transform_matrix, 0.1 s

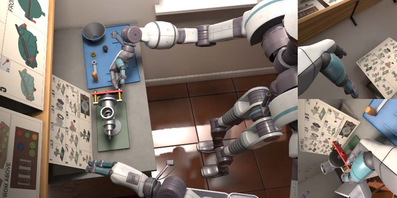R 653 -149 1061, -3 100 -1, 56 1 -83, 19, tips 21 29 153, 23 82 154, 9 55 93. L 695 301 1216, 60 -22 -77, -72 26 -64, 119, tips 21 14 152, 30 -130 154, 6 -130 154. Base. Camera 571 515 2225, -4 -44 -90, -100 8 0
right matrix: 0.824 0.565 -0.034 0.653 0.033 0.011 0.999 -0.149 0.565 -0.825 -0.009 1.061; gripper: 0.019; thumb: 0.021 0.029 0.153; index: 0.023 0.082 0.154; middle: 0.009 0.055 0.093
left matrix: -0.342 -0.721 0.603 0.695 -0.940 0.262 -0.219 0.301 0.000 -0.642 -0.767 1.216; gripper: 0.119; thumb: 0.021 0.014 0.152; index: 0.030 -0.130 0.154; middle: 0.006 -0.130 0.154
base: 0.000 0.000 0.000

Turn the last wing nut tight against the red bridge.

right matrix: 0.824 0.566 -0.032 0.652 0.032 0.010 0.999 -0.148 0.566 -0.824 -0.009 1.043; gripper: 0.020; thumb: 0.022 0.029 0.153; index: 0.022 0.085 0.155
left matrix: -0.342 -0.721 0.603 0.695 -0.940 0.262 -0.220 0.301 0.000 -0.642 -0.767 1.216; thumb: 0.021 0.013 0.152
